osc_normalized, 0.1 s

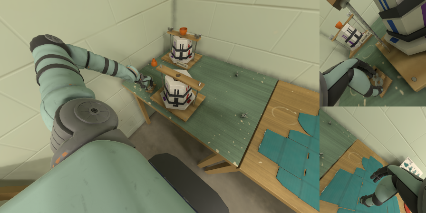R 486 -259 190, 0 0 -100, 94 -35 0, 50, tips 13 8 105, 18 71 105, 4 71 106. L 429 495 34, 0 0 -100, -99 -12 0, 33, tips 13 -17 104, 17 -62 105, 4 -63 105. Base. Head 42 50. Camera 122 53 561, 36 43 -83, 66 -74 -10

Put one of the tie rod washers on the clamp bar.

[0.000, 0.000, 0.000, 0.000, 0.000, 0.000, -0.27, 0.000, 0.000, 0.000, 0.000, 0.000, 0.000, 0.000, 0.000, 0.000, 0.000, -0.001, -0.013, 0.000, 0.000, 0.000, 0.18, 0.000, 0.000, 0.000, 0.000, 0.000, 0.000, 0.000, 0.000, 0.000, 0.000, 0.000, 0.000, 0.000, 0.000]
